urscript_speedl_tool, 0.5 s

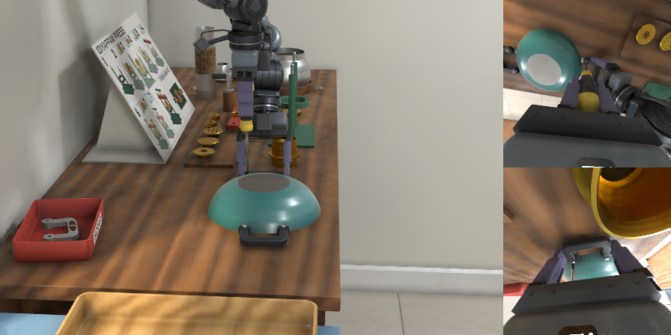R 22 620 1649, -1 87 -50, 100 0 -2, 85. L -14 472 1623, 0 100 0, 5 0 100, 30. Base. Camera 643, 0 35 94, 100 1 0

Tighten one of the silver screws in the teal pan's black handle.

speedl(in_tool([0.000, 0.000, 0.000, 0.00, 0.00, 0.00]), a=5) # right
rq_move(51) # right
speedl(in_tool([-0.004, -0.002, 0.000, 0.01, 0.00, 2.03]), a=5) # left
rq_move(254) # left
set_base([0.000, 0.000, 0.000])
